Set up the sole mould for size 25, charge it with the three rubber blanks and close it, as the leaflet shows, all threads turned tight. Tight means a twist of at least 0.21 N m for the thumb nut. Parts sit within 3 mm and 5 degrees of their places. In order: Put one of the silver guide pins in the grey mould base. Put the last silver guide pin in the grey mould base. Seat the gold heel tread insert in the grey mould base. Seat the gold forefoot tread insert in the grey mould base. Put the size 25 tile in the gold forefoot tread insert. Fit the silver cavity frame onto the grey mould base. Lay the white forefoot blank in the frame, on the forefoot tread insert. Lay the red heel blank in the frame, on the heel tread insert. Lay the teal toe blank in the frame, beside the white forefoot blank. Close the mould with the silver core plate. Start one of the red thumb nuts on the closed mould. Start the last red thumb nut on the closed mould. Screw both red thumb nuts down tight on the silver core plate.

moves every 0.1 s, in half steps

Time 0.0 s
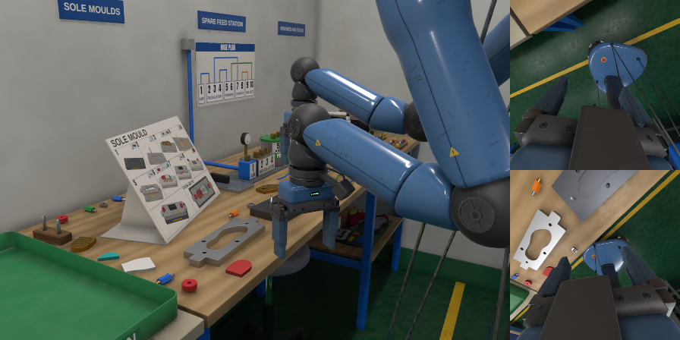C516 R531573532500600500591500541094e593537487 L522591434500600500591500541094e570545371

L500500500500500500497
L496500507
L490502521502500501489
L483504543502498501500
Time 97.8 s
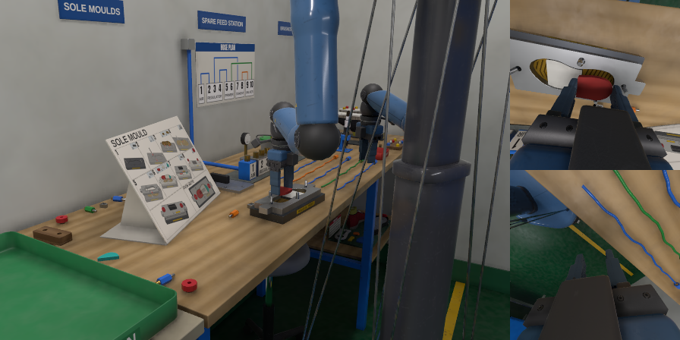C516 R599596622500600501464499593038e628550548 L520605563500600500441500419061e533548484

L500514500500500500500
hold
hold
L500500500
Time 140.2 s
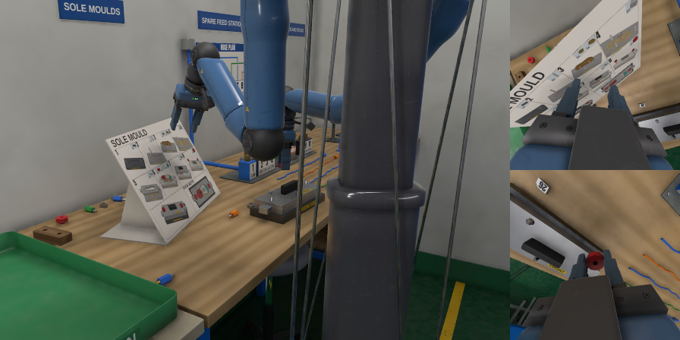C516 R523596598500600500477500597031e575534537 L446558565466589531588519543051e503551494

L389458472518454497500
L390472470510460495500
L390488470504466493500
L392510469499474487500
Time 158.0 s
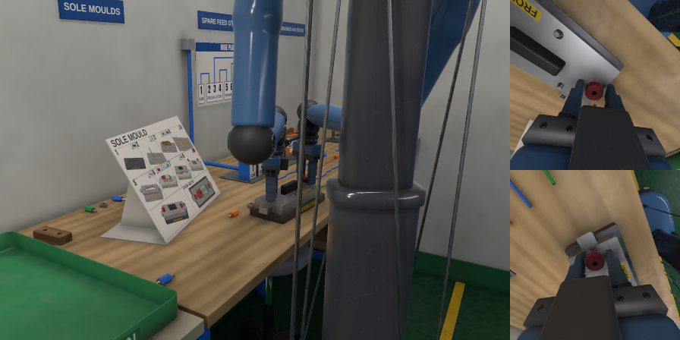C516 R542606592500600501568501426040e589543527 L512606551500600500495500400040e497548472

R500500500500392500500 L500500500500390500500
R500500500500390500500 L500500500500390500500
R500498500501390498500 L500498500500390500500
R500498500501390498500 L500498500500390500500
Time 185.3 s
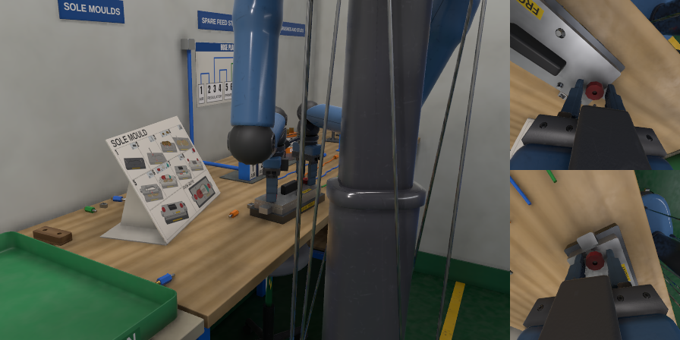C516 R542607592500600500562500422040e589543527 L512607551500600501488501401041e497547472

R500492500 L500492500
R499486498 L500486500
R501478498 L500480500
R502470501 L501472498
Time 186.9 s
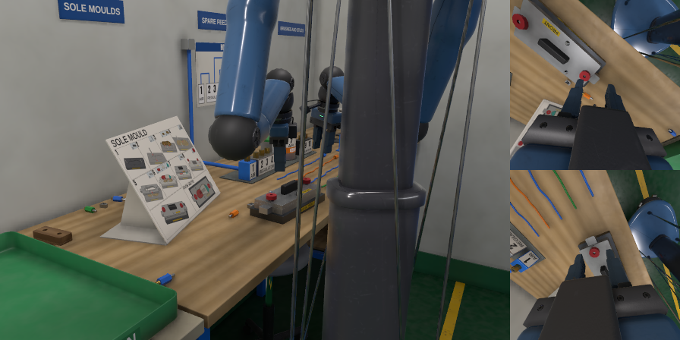C516 R554580594493599512562514423040e596547521 L517580540505599514489514402041e489542459

hold
hold
hold
hold
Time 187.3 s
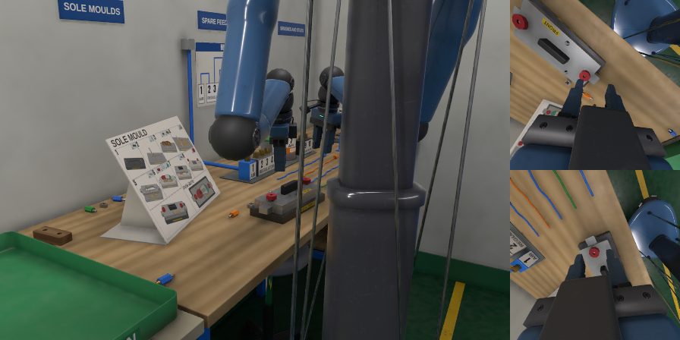C516 R554580594493599512562514423040e596547521 L517580540505599514489514402041e489542459

hold
hold
hold
hold
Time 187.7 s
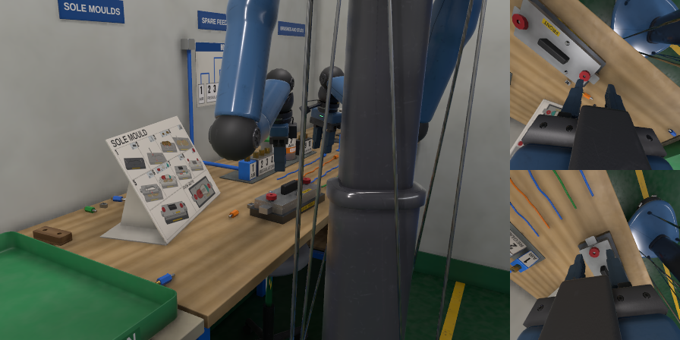C516 R554580594493599512562514423040e596547521 L517580540505599514489514402041e489542459

done
